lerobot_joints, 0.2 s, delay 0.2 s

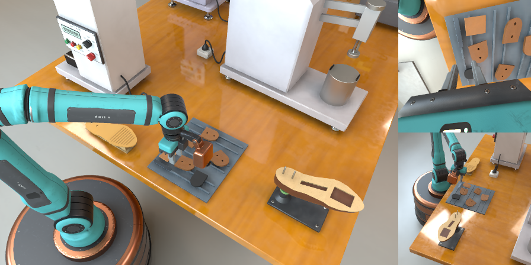R joints -26 -17 122 0 74 42, 433 181 115, 0 0 -100, 28 96 0, 32. Base. Camera 662 -421 1001, -15 63 -76, 97 25 1
{"j1.pos": -26.0, "j2.pos": -16.8, "j3.pos": 122.2, "j4.pos": -0.1, "j5.pos": 74.4, "j6.pos": 42.3, "grip.pos": 29, "forward.pos": 0.0, "left.pos": 0.0, "turn_left.pos": 0.0}

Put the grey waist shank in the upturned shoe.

{"j1.pos": -29.5, "j2.pos": -18.8, "j3.pos": 129.7, "j4.pos": -0.1, "j5.pos": 69.1, "j6.pos": 48.8, "grip.pos": 29, "forward.pos": 0.1, "left.pos": 0.0, "turn_left.pos": 0.0}
